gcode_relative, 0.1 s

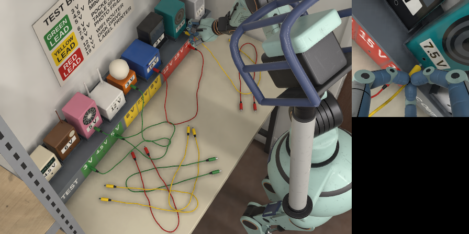R 583 -246 109, 77 6 -63, 28 -93 25, 5, tips 0 -10 133, 9 4 131, -9 6 133. Base. Camera -164 806 1541, 34 -41 -84, -83 -55 -7

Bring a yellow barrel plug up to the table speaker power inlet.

G91 G1 X5.1 Y0.8 Z1.0 A0.0 B0.0 C0.5 S0.0
